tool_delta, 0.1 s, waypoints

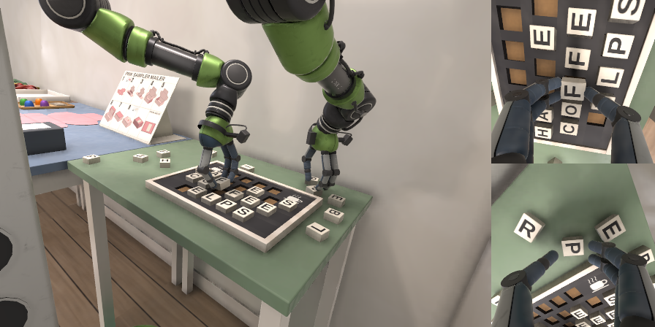R 213 254 652, 1 100 -1, 37 -1 -93, 44, tips 0 -31 146, 12 30 146, -12 30 147. L -39 247 588, 13 99 2, -60 10 -80, 31, tips 0 24 145, 12 -24 146, -12 -24 146. Base. Camera 296, 3 32 95, 100 -9 0

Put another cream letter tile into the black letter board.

R500500500t500501500i500500500m500500500 L500500503500500500485t500492498i500506498m500508498 B500500500
